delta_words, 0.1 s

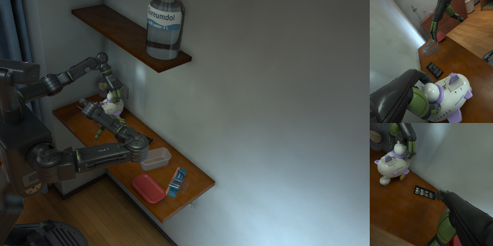R -215 1114 1250, -2 100 4, 72 -2 69, 96, tips 14 -26 114, 21 121 114, 4 121 116, -13 122 112, -28 117 92. L -252 1116 1535, 1 100 -1, -75 2 66, 45, tips 15 -17 124, 23 -77 125, 6 -76 123, -10 -40 60, -21 -39 54. Base. Camera 1271, 9 62 78, 99 -14 0

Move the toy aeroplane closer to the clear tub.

R right 0t502499499i500501500m500501500r500500500l500501499 L left 1 down 1 tipleft 1 close 15t503462487i498524494m500516496r500499497l500500499
